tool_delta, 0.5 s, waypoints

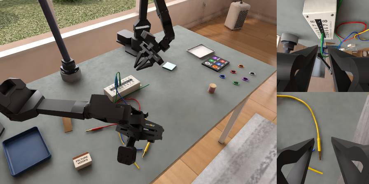R 46 578 399, 36 89 26, 89 -25 -38, 33. L 4 518 740, -72 57 -39, 49 3 -87, 20. Camera 1395, 1 67 74, 100 -2 0

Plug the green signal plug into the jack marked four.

R482489527501499500487 L500500500500500500499
